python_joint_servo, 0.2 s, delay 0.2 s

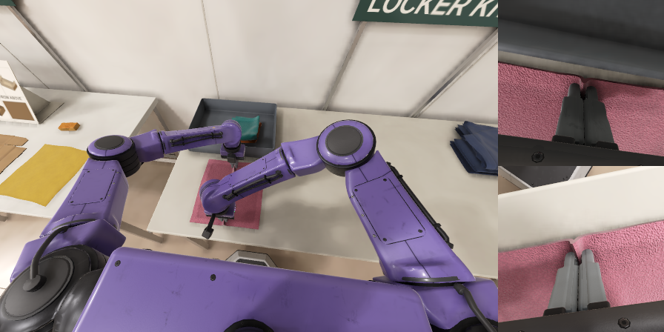R joints 99 -14 59 97 -66 -66 124, 290 124 836, 0 0 -100, -1 100 0, 5. L joints 78 31 81 84 -73 -88 -99, 534 125 836, 0 0 -100, 0 -100 0, 5. Torso joints 782. Base. Head 7 57. Camera 118 8 1484, 54 7 -84, 12 -99 0
right.servo_j([1.733, -0.242, 1.033, 1.698, -1.146, -1.154, 2.170])
right.gripper.move(0.005)
left.servo_j([1.366, 0.543, 1.416, 1.466, -1.271, -1.543, -1.729])
left.gripper.move(0.005)
torso.move(0.782)
base.move(0.000, 0.000, 0.000)
head.move(0.121, 0.999)

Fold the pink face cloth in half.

right.servo_j([1.737, -0.241, 1.035, 1.696, -1.141, -1.156, 2.167])
right.gripper.move(0.000)
left.servo_j([1.368, 0.547, 1.416, 1.470, -1.269, -1.542, -1.730])
left.gripper.move(0.006)
head.move(0.120, 0.999)
